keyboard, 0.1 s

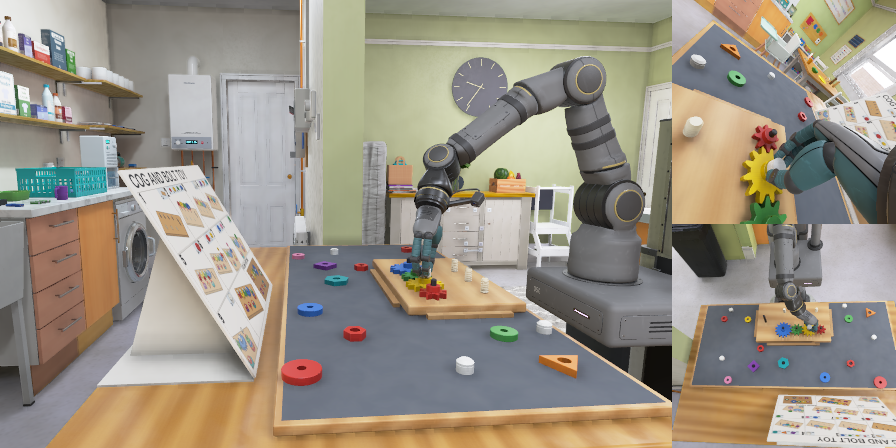R 165 197 793, -1 100 0, -50 0 -87, 13, tips 13 26 104, 17 52 105, 3 51 105. Base. Camera 265, 0 14 99, 100 -1 0

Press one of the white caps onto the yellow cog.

> f1 x13
